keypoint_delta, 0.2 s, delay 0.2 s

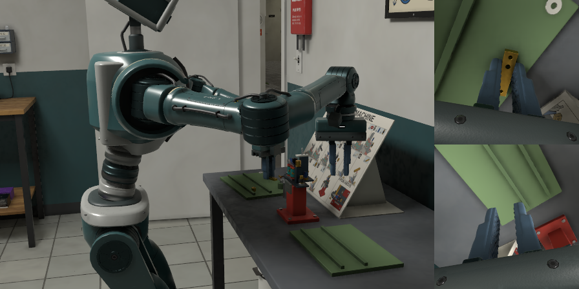R 276 340 1225, 0 100 -1, -99 0 14, 18. L 162 507 1782, 1 100 -1, 80 0 60, 13. Base. Camera 1379, -1 22 98, 100 3 0

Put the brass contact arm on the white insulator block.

R500500500 L505472482497499494501499505
